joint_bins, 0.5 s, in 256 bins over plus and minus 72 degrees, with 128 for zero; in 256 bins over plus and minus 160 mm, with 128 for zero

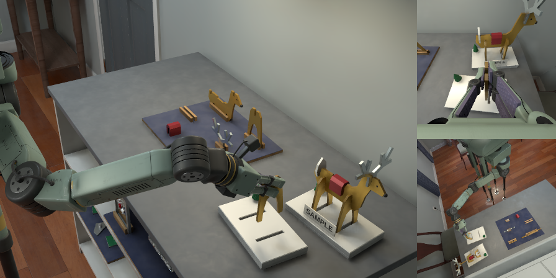R joints 109 80 -57 65 -82 70 -37, 510 -682 982, 80 -20 -57, -25 -97 -1, 5. Torso joints 614. Base. Camera -219 -1204 1677, 60 59 -55, 70 -71 1

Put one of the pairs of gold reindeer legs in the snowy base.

130 125 125 133 122 121 134 0 128 128 128 128
